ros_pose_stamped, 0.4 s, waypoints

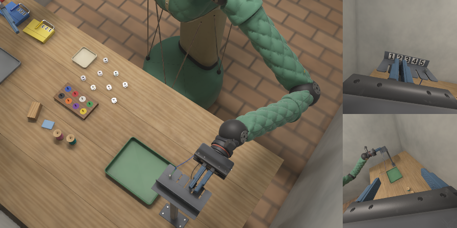R 832 54 1302, 10 89 -44, 99 -14 -5, 110. L 679 708 1115, 98 19 5, 19 -98 0, 8. Camera 891 831 2120, -29 -30 -91, -73 69 0
right_pose: {position: {x: 0.8323, y: 0.0539, z: 1.3019}, orientation: {x: -0.651, y: -0.546, z: -0.383, w: 0.362}}
right_gripper: {position: 0.1100}
left_pose: {position: {x: 0.6795, y: 0.7079, z: 1.1151}, orientation: {x: -0.686, y: -0.064, z: -0.721, w: 0.068}}
left_gripper: {position: 0.0078}

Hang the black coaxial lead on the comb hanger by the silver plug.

right_pose: {position: {x: 0.8322, y: 0.0542, z: 1.3019}, orientation: {x: -0.651, y: -0.546, z: -0.384, w: 0.362}}
left_pose: {position: {x: 0.6825, y: 0.7087, z: 1.1148}, orientation: {x: -0.687, y: -0.065, z: -0.721, w: 0.068}}
left_gripper: {position: 0.0000}
